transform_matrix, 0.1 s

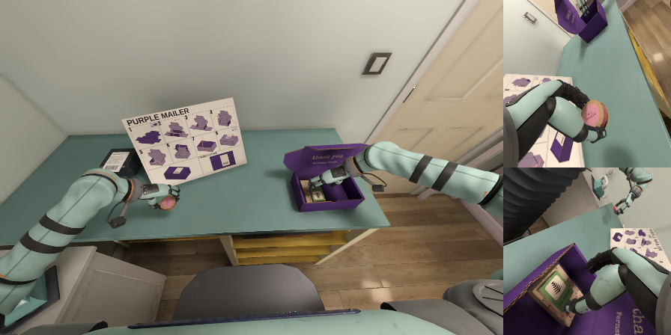R 410 -279 108, 21 1 -98, -3 100 0, 63, tips 12 1 105, 17 77 106, 3 77 105. L 367 258 117, 7 5 -100, -53 85 0, 40, tips 13 -10 104, 17 -64 105, 4 -63 105. Base. Head -3 49. Camera 88 -4 623, 63 -3 -77, -5 -100 0
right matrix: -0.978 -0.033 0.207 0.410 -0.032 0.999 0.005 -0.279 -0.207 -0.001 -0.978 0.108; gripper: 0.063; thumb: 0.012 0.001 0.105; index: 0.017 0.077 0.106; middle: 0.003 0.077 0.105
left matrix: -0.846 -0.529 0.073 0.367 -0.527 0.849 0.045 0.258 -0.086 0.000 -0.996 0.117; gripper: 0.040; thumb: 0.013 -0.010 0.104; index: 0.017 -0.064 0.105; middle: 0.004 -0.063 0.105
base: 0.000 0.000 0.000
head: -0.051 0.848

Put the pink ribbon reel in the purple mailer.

right matrix: -0.978 -0.033 0.207 0.396 -0.033 0.999 0.006 -0.279 -0.207 -0.001 -0.978 0.122; gripper: 0.064; thumb: 0.013 0.001 0.105
left matrix: -0.845 -0.529 0.081 0.366 -0.526 0.849 0.053 0.234 -0.097 0.003 -0.995 0.120; gripper: 0.025; thumb: 0.014 -0.023 0.103; index: 0.018 -0.055 0.103; middle: 0.004 -0.058 0.104
